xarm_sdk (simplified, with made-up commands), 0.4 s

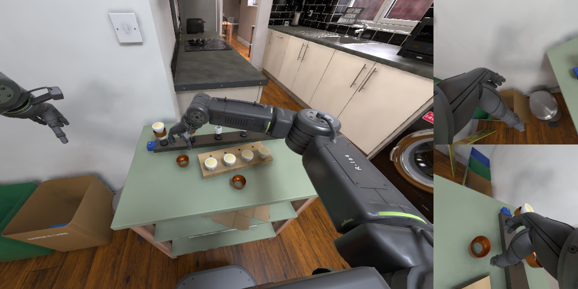R 552 64 94, 1 0 -100, 57 82 0, 62, tips 13 2 105, 20 77 105, 5 76 106, -8 34 56, -18 33 50. L 527 381 221, 0 0 -100, -88 -48 0, 81, tips 13 10 103, 18 -89 104, 3 -90 105, -11 -90 102, -24 -88 86. Base. Head -9 44. Camera 134 -11 490, 70 -11 -70, -15 -99 0
right.set_servo_cartesian([552.2, 64.4, 93.9, 180.0, 0.5, 145.3])
right.set_gripper_position(650)
right.move_thumb(13.1, 2.3, 104.8)
right.move_index(20.4, 76.5, 105.4)
right.move_middle(5.2, 76.5, 105.6)
right.move_ring(-8.3, 33.6, 55.6)
right.move_little(-17.9, 33.0, 49.9)
left.set_servo_cartesian([527.0, 380.7, 221.3, -180.0, -0.2, -61.5])
left.set_gripper_position(850)
left.move_thumb(12.6, 10.3, 103.3)
left.move_index(17.7, -89.0, 104.3)
left.move_middle(3.3, -89.5, 105.2)
left.move_ring(-10.5, -90.1, 102.1)
left.move_little(-23.7, -87.9, 85.7)
base.move(0.0, 0.0, 0.0)
head.move(-8.7, 44.4)

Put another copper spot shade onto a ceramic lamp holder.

right.set_servo_cartesian([533.8, 70.5, 49.9, 180.2, 0.0, 145.4])
right.set_gripper_position(652)
right.move_thumb(13.1, 2.0, 104.8)
right.move_index(20.4, 76.7, 105.3)
right.move_middle(5.1, 76.7, 105.7)
right.move_ring(-8.4, 33.7, 55.2)
right.move_little(-17.4, 33.2, 49.1)
left.set_servo_cartesian([527.2, 380.7, 221.5, -179.9, -0.1, -61.5])
base.move(-0.1, 0.0, 0.0)
head.move(-8.8, 44.5)
